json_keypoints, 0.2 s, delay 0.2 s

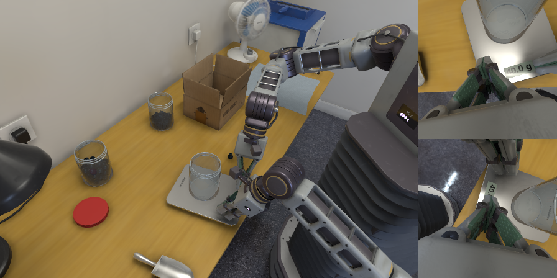R 529 -83 60, 24 39 -89, 85 -53 0, 0. L 596 -4 44, 40 -28 -87, -57 -82 0, 0. Camera 780 416 731, -20 -71 -68, -97 22 5
{"right": {"points": [500.2, -129.7, 167.2, 520.4, -77.7, 60.4, 537.4, -88.3, 60.4]}, "left": {"points": [547.5, 29.2, 148.7, 590.2, -12.7, 44.2, 601.6, 3.7, 44.2]}}

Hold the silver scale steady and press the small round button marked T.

{"right": {"points": [490.1, -161.4, 175.2, 521.2, -115.2, 68.4, 535.4, -129.2, 68.4]}, "left": {"points": [547.6, 29.3, 145.2, 590.1, -12.4, 40.6, 601.8, 4.3, 40.6]}}
